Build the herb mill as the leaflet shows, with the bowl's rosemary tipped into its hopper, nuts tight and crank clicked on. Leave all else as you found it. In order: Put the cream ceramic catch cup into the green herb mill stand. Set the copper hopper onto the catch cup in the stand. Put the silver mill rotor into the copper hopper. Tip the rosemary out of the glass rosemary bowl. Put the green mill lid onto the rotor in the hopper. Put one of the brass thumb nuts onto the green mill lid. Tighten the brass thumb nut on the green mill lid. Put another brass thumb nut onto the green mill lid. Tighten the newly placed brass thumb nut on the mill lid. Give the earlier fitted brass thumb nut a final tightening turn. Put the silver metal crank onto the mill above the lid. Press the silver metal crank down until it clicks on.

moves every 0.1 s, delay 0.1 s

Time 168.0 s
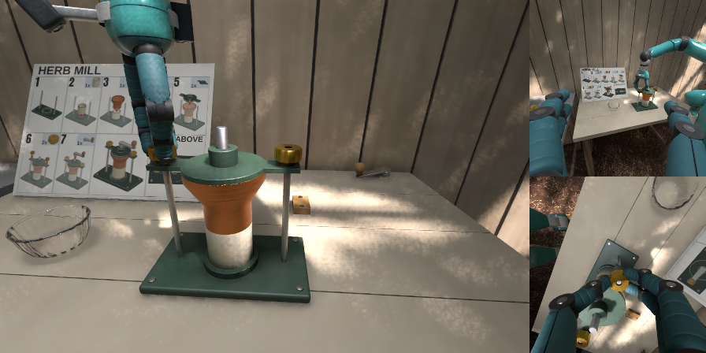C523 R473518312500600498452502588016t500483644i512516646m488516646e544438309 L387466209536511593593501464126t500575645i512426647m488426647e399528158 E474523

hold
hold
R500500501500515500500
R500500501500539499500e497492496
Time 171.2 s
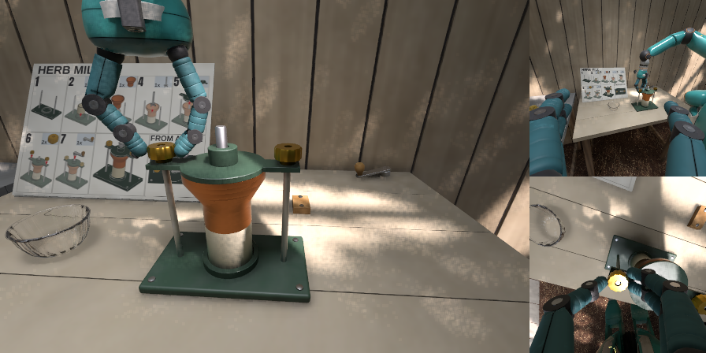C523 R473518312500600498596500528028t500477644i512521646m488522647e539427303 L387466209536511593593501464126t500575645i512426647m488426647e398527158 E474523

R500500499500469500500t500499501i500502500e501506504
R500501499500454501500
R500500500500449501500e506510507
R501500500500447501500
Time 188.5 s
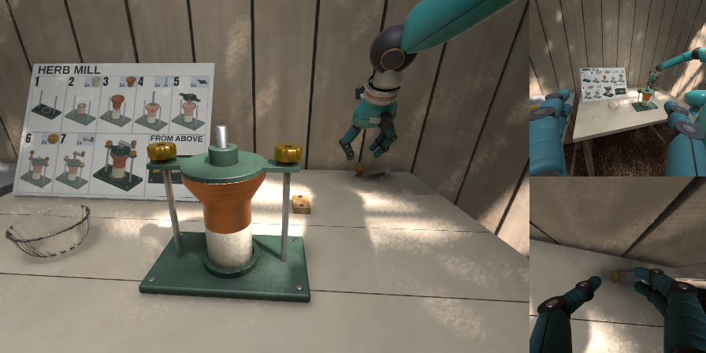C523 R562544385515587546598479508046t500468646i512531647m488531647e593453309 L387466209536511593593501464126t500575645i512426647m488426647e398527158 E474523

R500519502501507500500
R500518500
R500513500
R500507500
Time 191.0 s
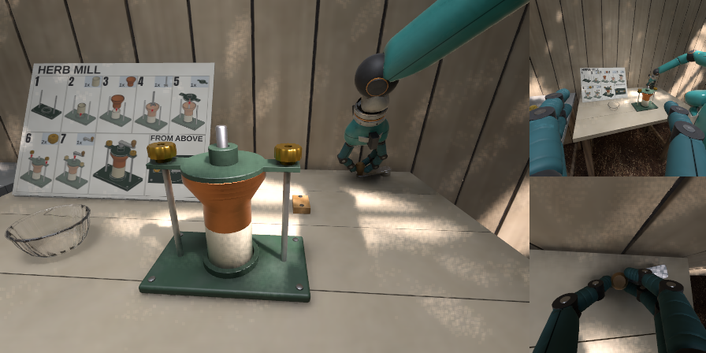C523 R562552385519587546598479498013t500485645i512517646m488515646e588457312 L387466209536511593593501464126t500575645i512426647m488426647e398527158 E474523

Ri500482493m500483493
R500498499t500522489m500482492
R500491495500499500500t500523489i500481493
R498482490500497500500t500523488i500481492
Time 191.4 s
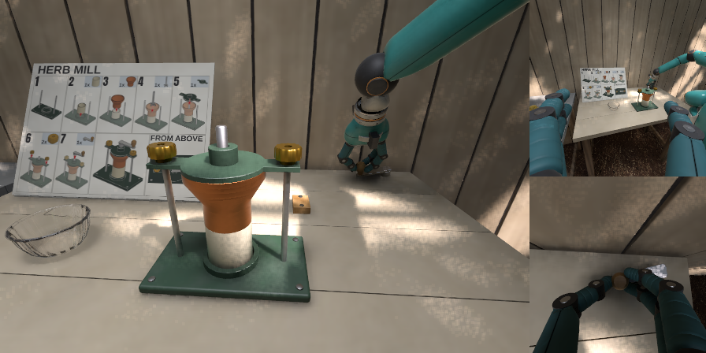C523 R562550384519587546598479499013t500486645i512517646m488515646e590456311 L387466209536511593593501464126t500575645i512426647m488426647e398527158 E474523

R494475483500487499500t500524488i500480492m500481492
R489472476500476498500t500525487i500479491m500480491
R484472471500469498500t500528484i500477489m500477489
R481473469499467498500t500529484i500476489
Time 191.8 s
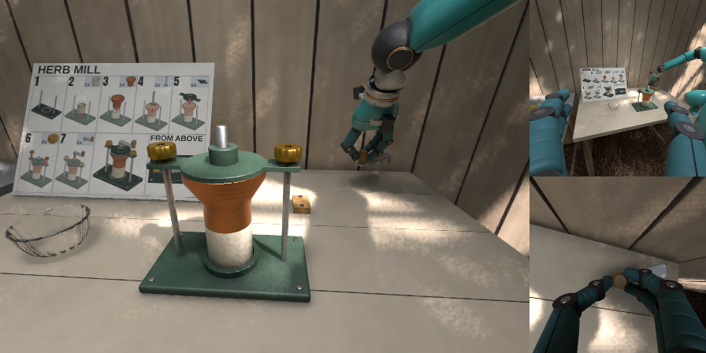C523 R557539375506586550593477529013t500486645i512516646m488515646e601449304 L387466209536511593593501464126t500575645i512426647m488426647e398527158 E474523

R480474470498467497500
R480476471498467497500m500476489
R480477472498467498500e518490484
R481477473497467498500
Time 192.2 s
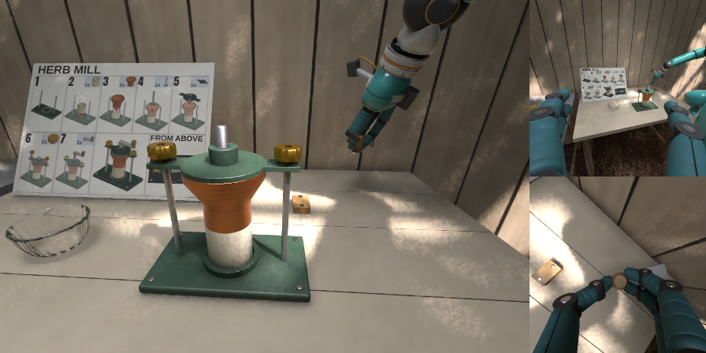C523 R547528362485588545567475570013t500486645i512516646m488515646e610445296 L387466209536511593593501464126t500575645i512426647m488426647e399527158 E474523

R481477473497466498500
R481479473497466498500
R480478474497466498500
R480478474496466498500
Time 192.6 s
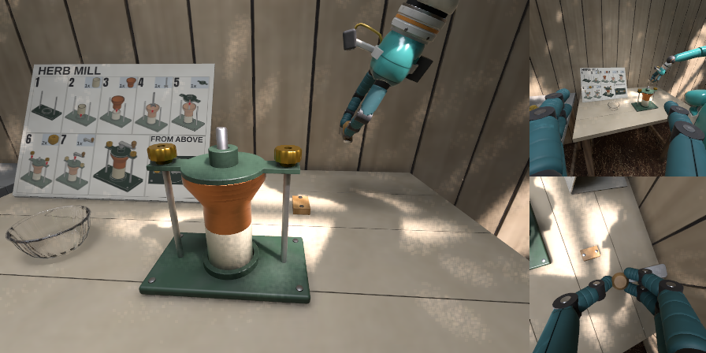C523 R538519350468590529523477595013t500486645i512516646m488515646e614443291 L387466209536511593593501464126t500575645i512426647m488426647e399528158 E474523

R480479475496467498500
R480479475496467498500
R480480475496467498500e487492507
R479480474495466498500
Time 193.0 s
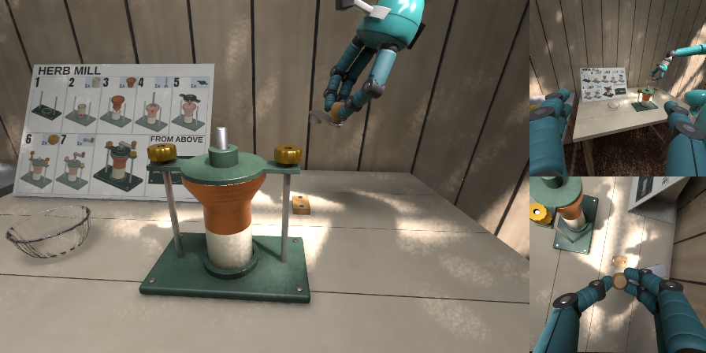C523 R529510338462592506474484595013t500486645i512516646m488515646e611441293 L387466209536511593593501464126t500575645i512426647m488426647e399528158 E474523

R478480473495466498500
R477480473495467498500
R477481473495467498500
R477481472494467498500e468492516
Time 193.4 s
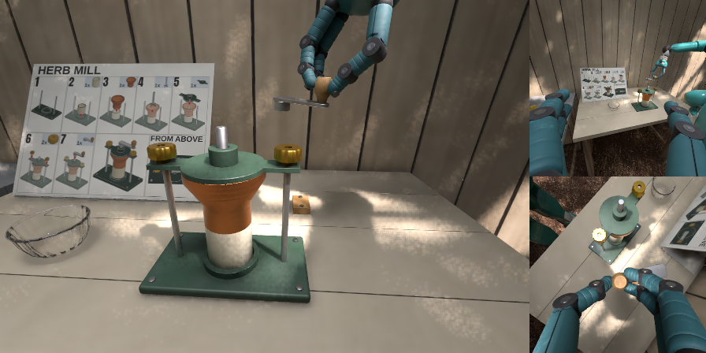C523 R519501326469593481431492571013t500486645i512516646m488515646e601438299 L387466209536511593593501464126t500575645i512426647m488426647e399527158 E474523

R475482470494467498500e464490515
R475484470494468498500e462491514
R479491475494473498500
R485498483495479499500
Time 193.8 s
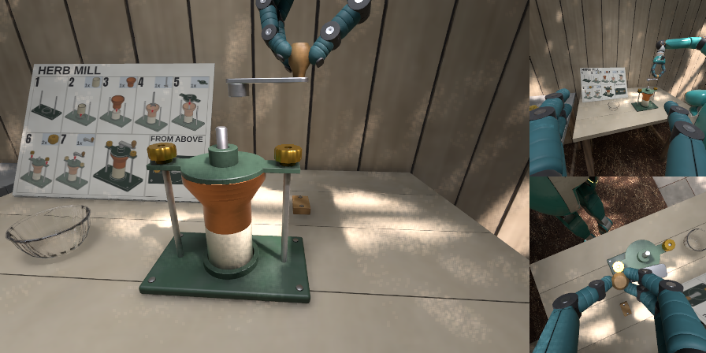C523 R510494313486591461406499533013t500486645i512516646m488515646e586435305 L387466209536511593593501464126t500575645i512426647m488426647e399527158 E474523

R492506491497487499500
R498512497499494500500
R500509500
R500503500
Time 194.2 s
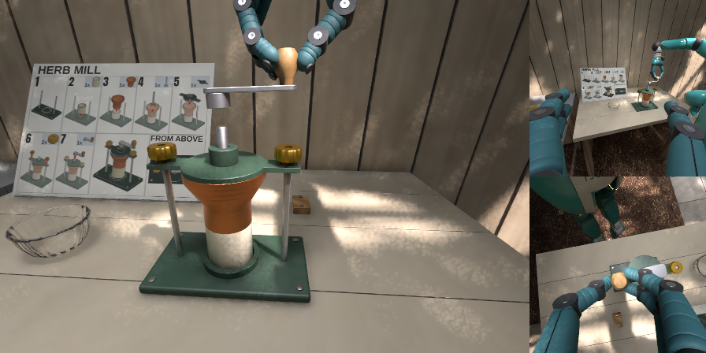C523 R508498311491590457402500520013t500486645i512516646m488515646e581436308 L387466209536511593593501464126t500575645i512426647m488426647e399527158 E474523

R500500500
hold
hold
R501503500504500501500
R502507499508500503500t500528485i500475489m500476488
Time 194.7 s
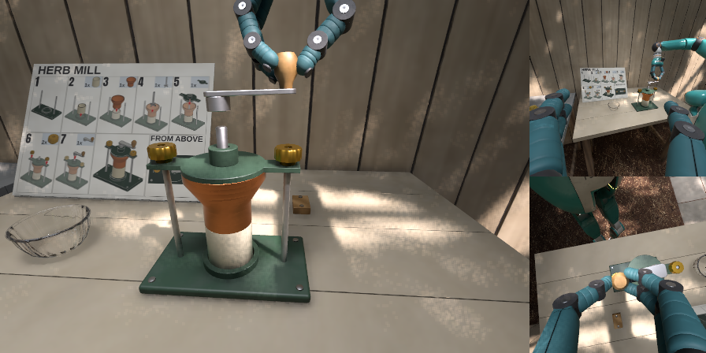C523 R508498311491591459402499521013t500486645i512516646m488515646e582436307 L387466209536511593593501464126t500575645i512426647m488426647e399527158 E474523

R502507499
R501506499502500501500
R500504500
hold
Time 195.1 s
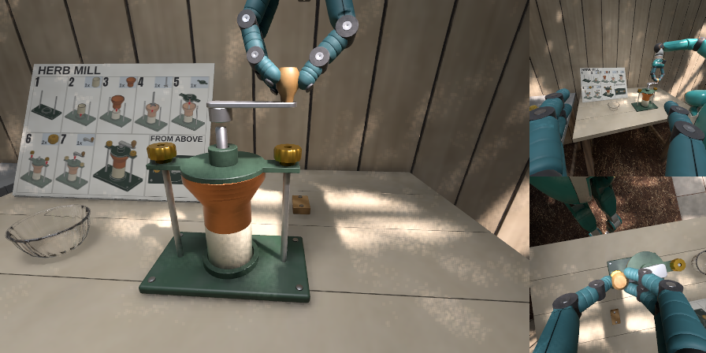C523 R508501310489593464402496521013t500486645i512516646m488515646e584437307 L387466209536511593593501464126t500575645i512426647m488426647e399527158 E474523

hold
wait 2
R500501500501500500500
R499502500502500499500
R500504500
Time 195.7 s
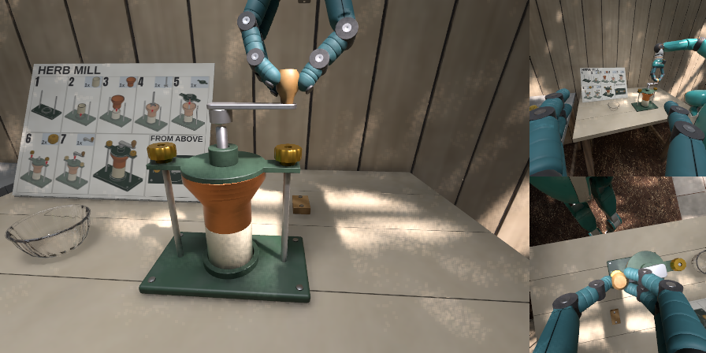C523 R508501310489593465402496521013t500486645i512516646m488515646e584436307 L387466209536511593593501464126t500575645i512426647m488426647e399527158 E474523

R500506500501500500500
R500508500
R500509500
hold
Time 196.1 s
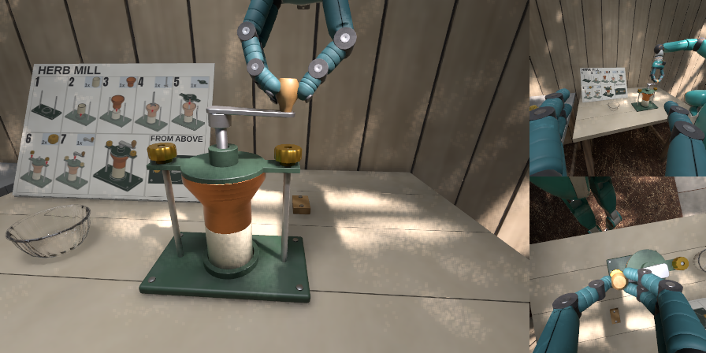C523 R508504311489593466402496521012t500485645i512515646m488514646e584438307 L387466209536511593593501464126t500575645i512426647m488426647e398527158 E474523

Ri500478490
hold
hold
hold
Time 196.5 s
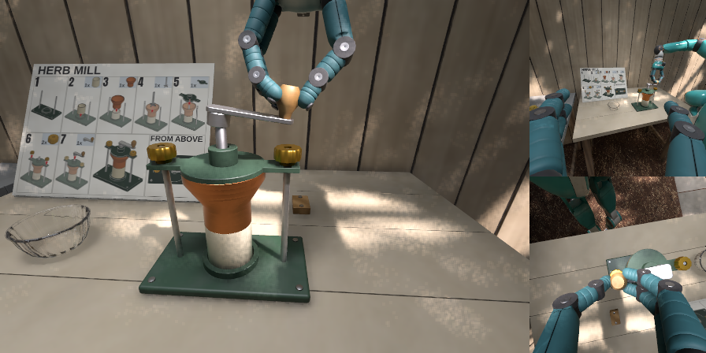C523 R508505311489593466402496521012t500484646i512514645m488514645e584438307 L387466209536511593593501464126t500575645i512426647m488426647e399528158 E474523

hold
R500499500
R499497500500500499500
R499495499500500497500t500530483i500479491e492492499
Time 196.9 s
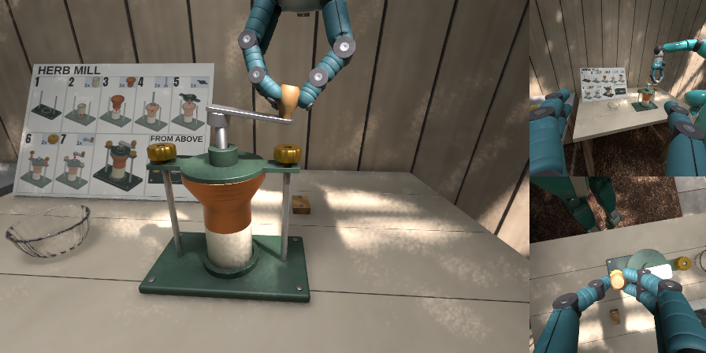C523 R508504311489593466402496521012t500485646i512514645m488514645e584437307 L387466209536511593593501464126t500575645i512426647m488426647e399527158 E474523

R498495499500500494500e488492500
R497495499500500492500e484494502
R498495499501500491500
R499497499501500492500
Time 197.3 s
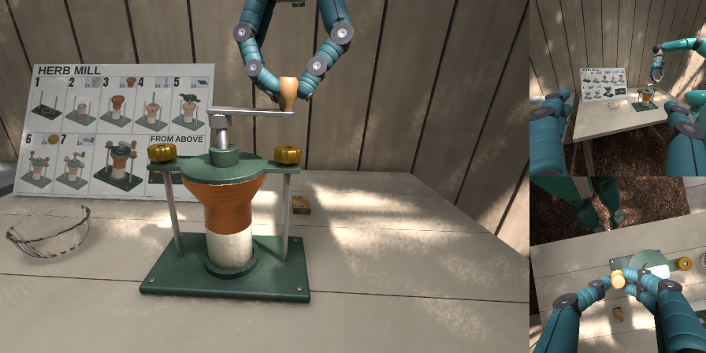C523 R507502310497594466402505521012t500485645i512515646m488514645e578434308 L387466209536511593593501464126t500575645i512426647m488426647e398527158 E474523

R499496499500500495500
hold
R500500500
hold
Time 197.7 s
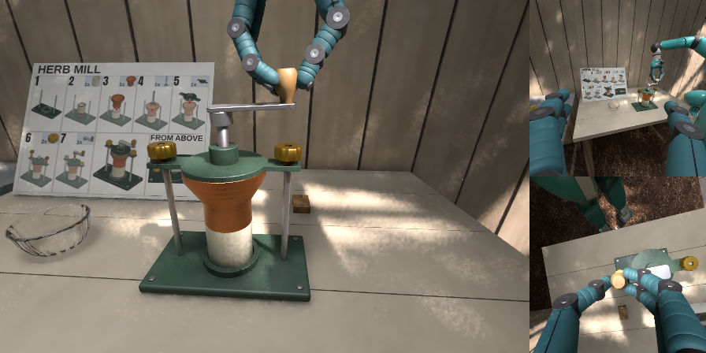C523 R507501310503594466403511521012t500485645i512515646m488514645e576433308 L387466209536511593593501464126t500575645i512426647m488426647e398527158 E474523

hold
hold
hold
hold
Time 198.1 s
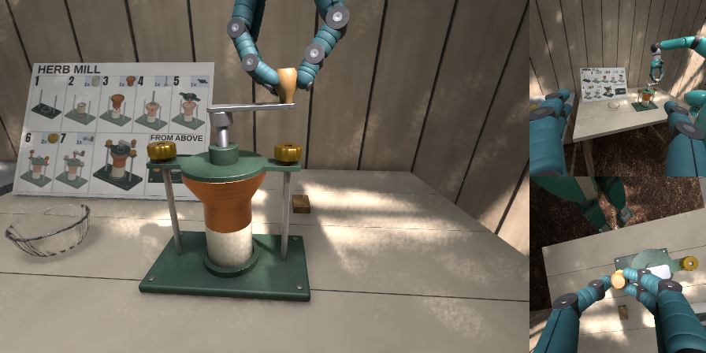C523 R507501310503594466403511521012t500485645i512515646m488514645e576433308 L387466209536511593593501464126t500575645i512426647m488426647e398527158 E474523

R501501500500500501500t500533480i500475488m500475488
R501502500500500502500t500534479
R501502499499500503500
R501502499499500503500m500475487
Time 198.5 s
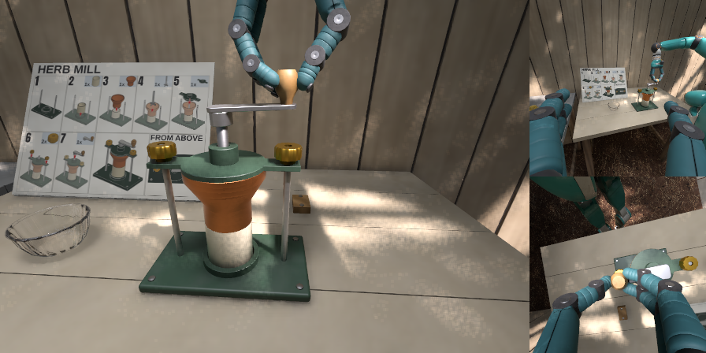C523 R507501310501594466403508521012t500485645i512515646m488514646e577434308 L387466209536511593593501464126t500575645i512426647m488426647e398527158 E474523

R501502500
R501502500
R500502500
hold
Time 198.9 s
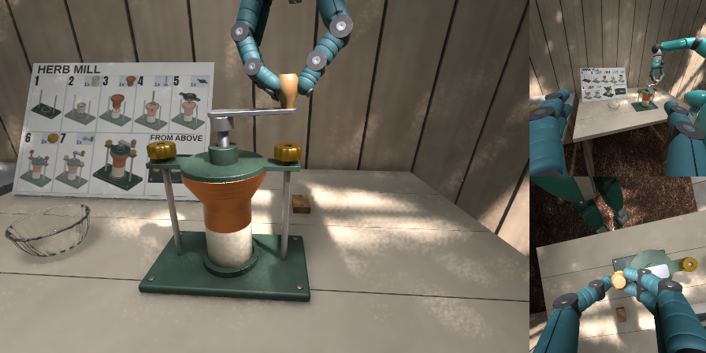C523 R508502310499594466402506521012t500486645i512515646m488514646e578435308 L387466209536511593593501464126t500575645i512426647m488426647e398527158 E474523

hold
hold
hold
hold
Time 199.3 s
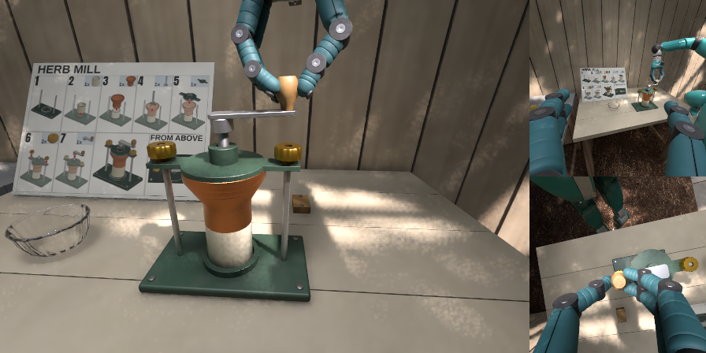C523 R508503310499594466402507521012t500486645i512515646m488514646e578435308 L387466209536511593593501464126t500575645i512426647m488426647e398527158 E474523

hold
R501502500500500502500
R501504500500500503500
R501505500500500503500
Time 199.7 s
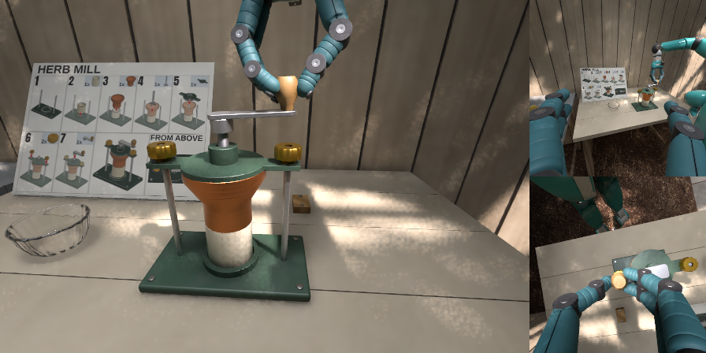C523 R508503310497594466402505521012t500486645i512515646m488514646e580435308 L387466209536511593593501464126t500575645i512426647m488426647e398527158 E474523

R501505500500500503500i500474487m500474487
R501504500
hold
hold
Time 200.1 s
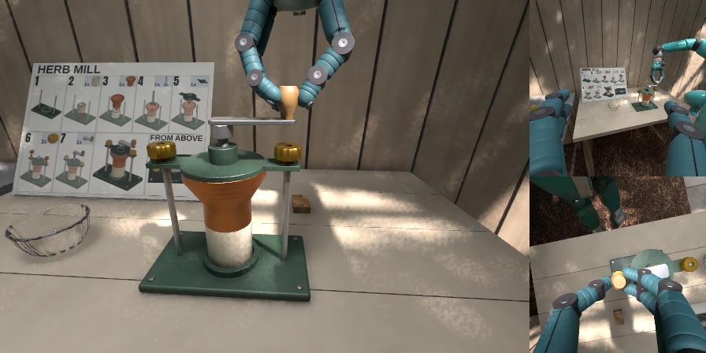C523 R508505310494594466402502521012t500486645i512515646m488514646e581436308 L387466209536511593593501464126t500575645i512426647m488426647e398527158 E474523

hold
hold
hold
Rt500520491i500485494m500485494
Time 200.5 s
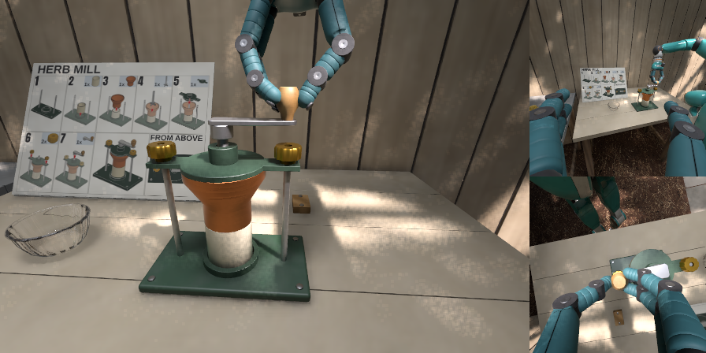C523 R508505310494594466402502521012t500486645i512515646m488514646e581436308 L387466209536511593593501464126t500575645i512426647m488426647e398527158 E474523

Rt500502500i500498500m500498500
Rt500499500i500501500m500501500
Rt500497500i500502500m500502500
Rt500497499i500503499m500503499
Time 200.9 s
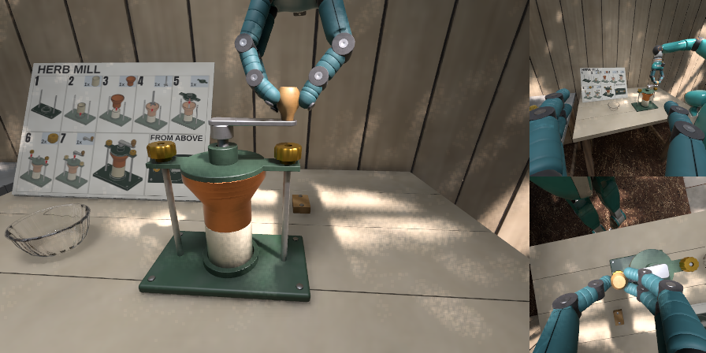C523 R508505310494594466402502521016t500483646i512517647m488516646e581436308 L387466209536511593593501464126t500575645i512426647m488426647e398527158 E474523

Rt500493500i500507500m500507500
Rt500491500i500510500m500510500
Ri500506500m500508500
Rt500496500i500503500m500504500
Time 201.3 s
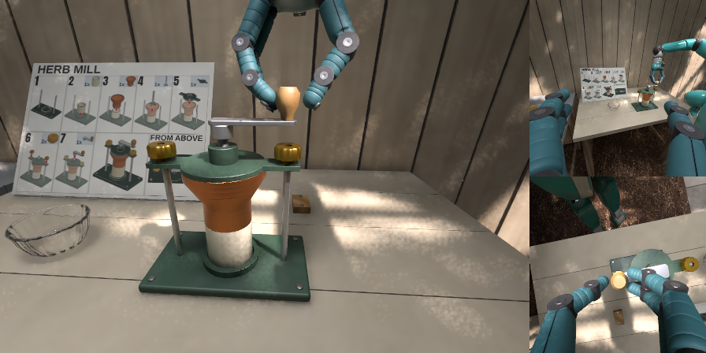C523 R508505310494594466402502521031t500476646i512524646m488523646e581436308 L387466209536511593593501464126t500575645i512426647m488426647e398527158 E474523

hold
hold
hold
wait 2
R500496501
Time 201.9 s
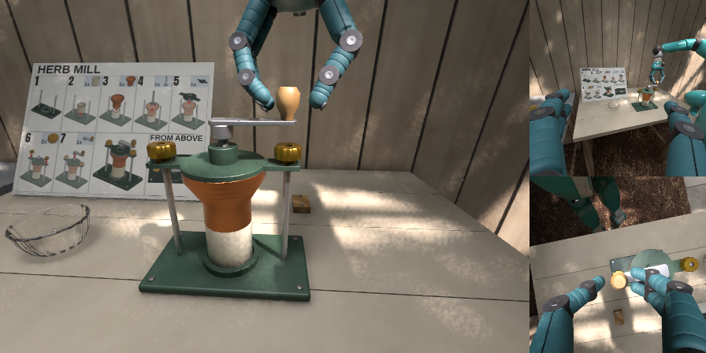C523 R508505310494594466402502521035t500473646i512526646m488526646e581436308 L387466209536511593593501464126t500575645i512426647m488426647e398527158 E474523

R500486503
R499480504502495501500
R497480503504486504500e497490496
R493484501506477507500
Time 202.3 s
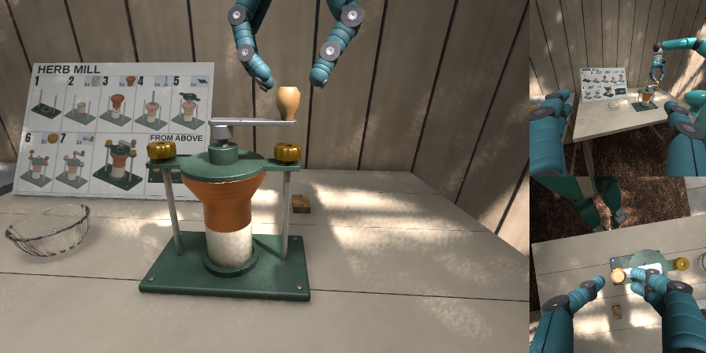C523 R507498311495595468401499511035t500473646i512526646m488526646e581434307 L387466209536511593593501464126t500575645i512426647m488426647e398527158 E474523

R490490500508471508500
R488497500508469508500
R487499499508468507500
R487501498508468506500e489499502
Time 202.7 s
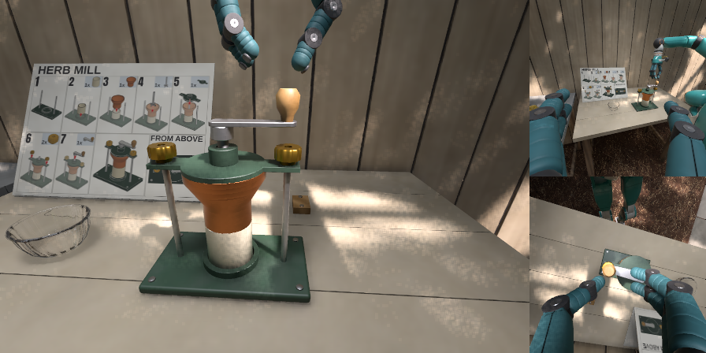C523 R502496311496597478407489465035t500473646i512526646m488526646e577434308 L387466209536511593593501464126t500575645i512426647m488426647e398527158 E474523

R487502498508468505500e488499502
R488503498508467505500e488502503
R488504498507467504500e488502503
R488505499507467503500e487502503
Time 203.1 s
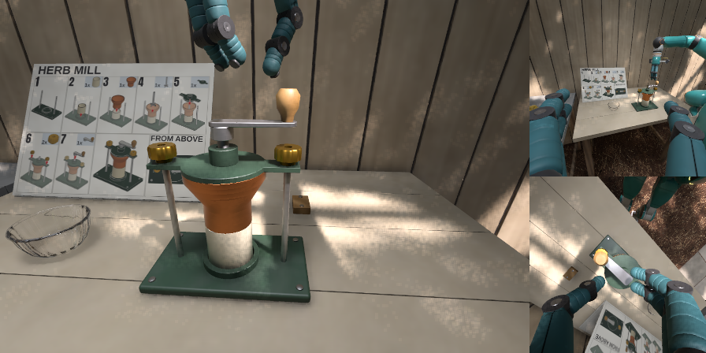C523 R497497311498599488436489424035t500473646i512526646m488526646e572434309 L387466209536511593593501464126t500575645i512426647m488426647e398527158 E474523

R488506499507467502500e487503503
R489508498507469501500e488504503
R491510498506472501500e490505503
R493512499505477501500e493505503
